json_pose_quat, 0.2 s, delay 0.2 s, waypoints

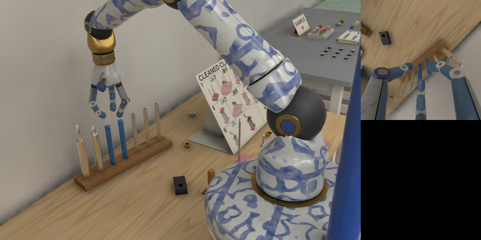R 591 -118 258, 0 1 -100, 100 -6 0, 36, tips 0 -26 147, 23 13 147, -23 13 147. Base. Camera -45 716 785, 39 -78 -48, -90 -42 -5
{"arm": {"position": [0.591, -0.118, 0.258], "rotation": [0.003, -0.728, -0.685, -0.002], "gripper": 0.036, "thumb": [0.000, -0.026, 0.147], "index": [0.023, 0.013, 0.147], "middle": [-0.023, 0.013, 0.147]}, "base": [0.000, 0.000, 0.000]}

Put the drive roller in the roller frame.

{"arm": {"position": [0.676, -0.079, 0.257], "rotation": [0.002, -0.728, -0.685, -0.007]}}
